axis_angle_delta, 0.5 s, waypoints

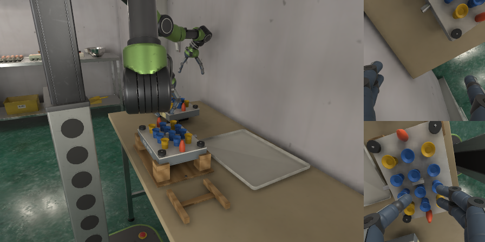R 214 -65 213, 1 1 -100, -97 26 -1, 39, tips 0 -29 145, 12 27 147, -12 27 147. L 647 450 240, 0 0 -100, -77 64 1, 126, tips 0 75 145, 12 -74 147, -12 -74 147. Base. Camera -156 -851 535, 45 80 -38, 87 -49 1

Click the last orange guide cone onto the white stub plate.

right position: -4.3 -5.1 1.8; rotation: -0.67 0.74 -0.02 0.3; gripper: 4.0; thumb: 0.0 -0.1 0.0; index: 0.0 0.1 0.0; middle: 0.0 0.1 0.0
left position: 0.0 -0.2 0.1; rotation: 0.99 -0.16 -0.07 0.1
base: 0.0 0.0 0.0
